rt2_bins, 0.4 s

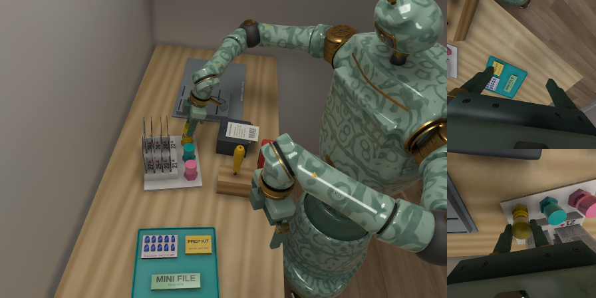R 568 -267 90, 23 -3 -97, 15 99 1, 37. L 521 245 277, 0 0 -100, 0 100 0, 110. Base. Camera 788 605 955, -26 -63 -73, -95 30 8

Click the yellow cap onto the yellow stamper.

0 128 128 123 127 127 128 255 128 128 128 128 128 128 0 128 128 128
